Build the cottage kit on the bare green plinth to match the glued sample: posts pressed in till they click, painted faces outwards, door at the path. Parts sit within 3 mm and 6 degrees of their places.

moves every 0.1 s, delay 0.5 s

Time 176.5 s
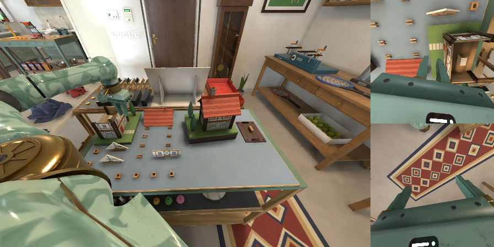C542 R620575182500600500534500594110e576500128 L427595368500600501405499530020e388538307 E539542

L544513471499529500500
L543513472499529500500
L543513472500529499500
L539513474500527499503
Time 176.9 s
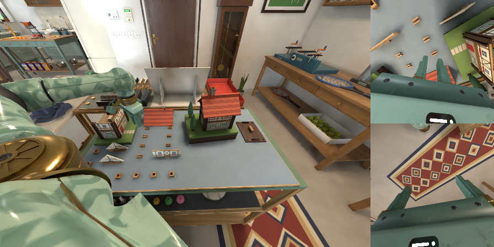C542 R620575182500600500534500594110e576500128 L446601356499600500426499568023e390539311 E539542

L532511479500522500500e525504521
L522510486500515500500
L512510493500507499500
L504510496499502499500
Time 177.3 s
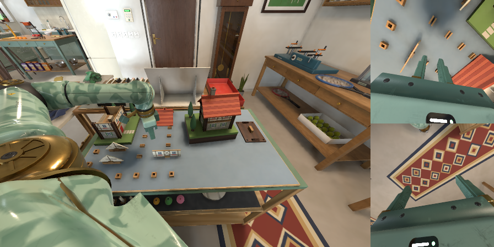C542 R620575182500600500534500594110e576500128 L465606344499600500462500592027e398541320 E539542

hold
L500500500500500500500
hold
hold
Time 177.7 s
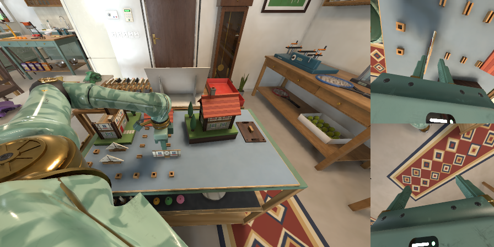C542 R620575182500600500534500594110e576500128 L478612335499600501494499600030e408543329 E539542

L499504499
L499508499500500500494
L499514499
L500518499500500500496
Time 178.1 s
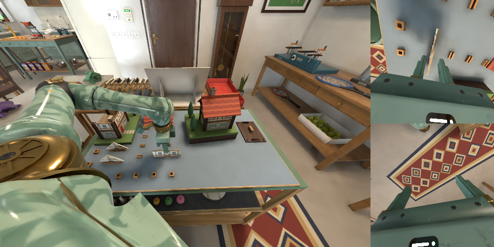C542 R620575182500600500534500594110e576500128 L480614334500600500496500600030e409544329 E539542

L500516500
L500510500
hold
L499501500
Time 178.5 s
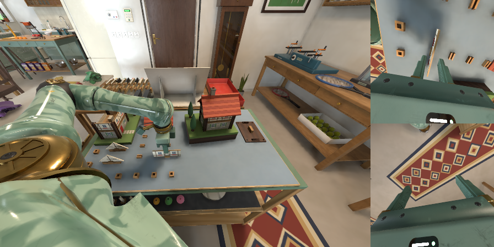C542 R620575182500600500534500594110e576500128 L480616334500600500496500600023e409544330 E539542

hold
L500500500501500500480
hold
L500499499500500500500
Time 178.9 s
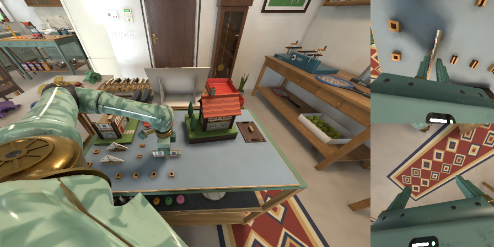C542 R620575182500600500534500594110e576500128 L480622334500600500496500600019e410546330 E539542

hold
L500498500
L500494500
L500488500
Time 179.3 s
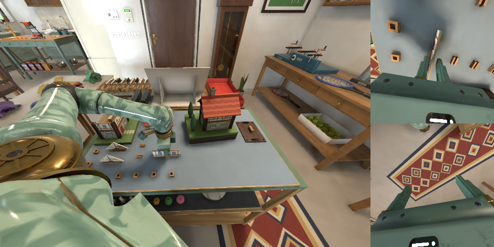C542 R620575182500600500534500594110e576500128 L479623334500600500496500600012e410546330 E539542

L500483500
L499482500
L499486500
L500492500
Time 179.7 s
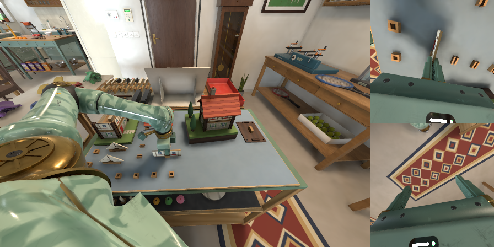C542 R620575182500600500534500594110e576500128 L480622334500600500496500600003e410546330 E539542

hold
hold
hold
L499494500
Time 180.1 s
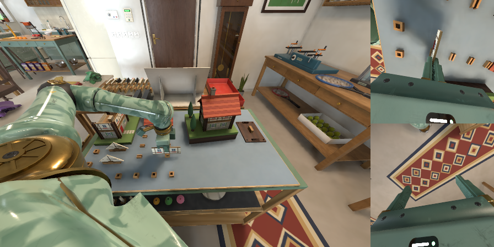C542 R620575182500600500534500594110e576500128 L479616334500600501496499600003e409545329 E539542

L496489502500502500500
L487486508500507500500
L477485514500512500500
L467483521500516500500
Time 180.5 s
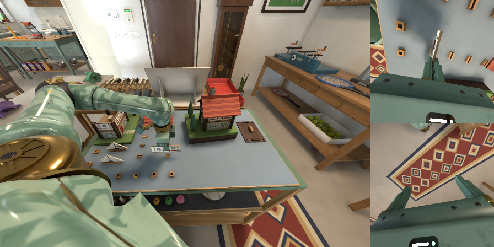C542 R620575182500600500534500594110e576500128 L479614334500600500496500600003e409544329 E539542

L461482525500520500500
L459481526500521501500
L458481527500522501500
L459481527500522501500
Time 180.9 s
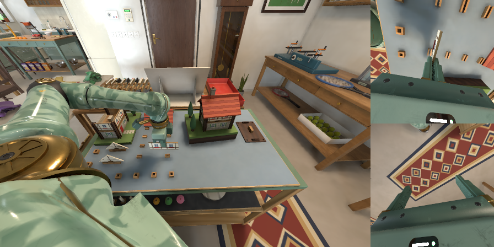C542 R620575182500600500534500594110e576500128 L476610337500600500503500600003e406543327 E539542

L459481526500521501500
L458481527501521501500e488501485
L458481526501522500500e492502488
L457482526500522500500e494501491
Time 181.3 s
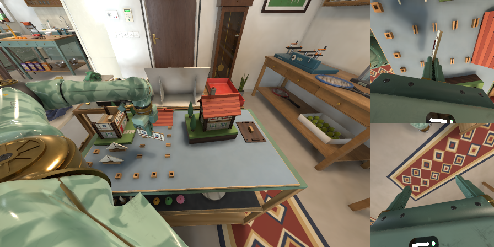C542 R620575182500600500534500594110e576500128 L459602347500600500532500595003e395540317 E539542

L457484524500522501500e495502493
L455487522501523501500
L452490520501523501500
L450493517501523501500
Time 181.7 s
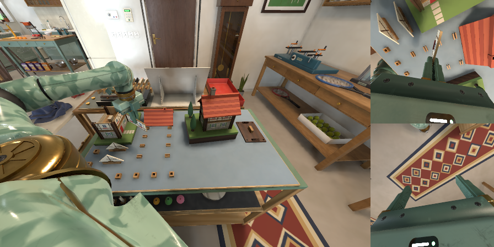C542 R620575182500600500534500594110e576500128 L441594359500600500560500580003e389539309 E539542

L450496514501523501500
L450498512500523501500
L451499510500522501500e500505501
L459501508501518501500e500507501
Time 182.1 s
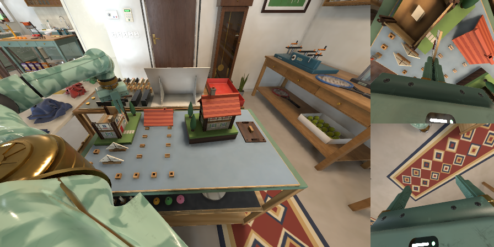C542 R620575182500600500534500594110e576500128 L422587369501600500583499555003e387540306 E539542

L469503507501514501500
L481506504500509501500
L492508502500504501500
L498506501501501501500
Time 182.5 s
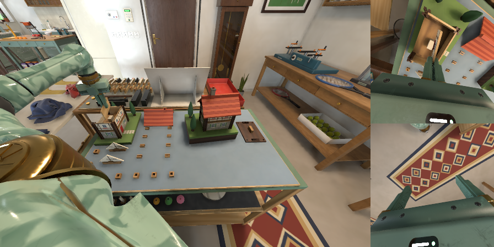C542 R620575182500600500534500594110e576500128 L401586374501600499597499524003e386540304 E539542

hold
L500500500
hold
hold
